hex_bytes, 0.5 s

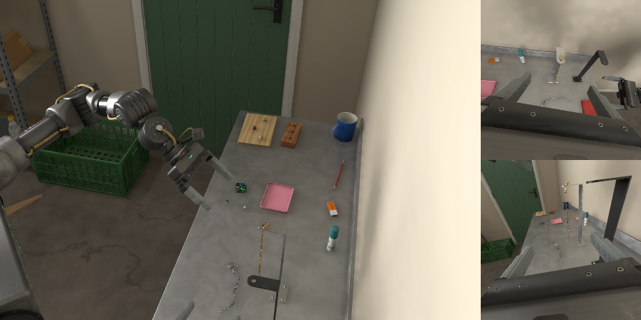R -39 994 638, 40 12 91, 91 -12 -39, 110. L -37 829 885, 74 58 -33, -40 0 -91, 110. Camera 1168, 2 64 77, 100 -2 0

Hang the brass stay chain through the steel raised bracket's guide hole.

done
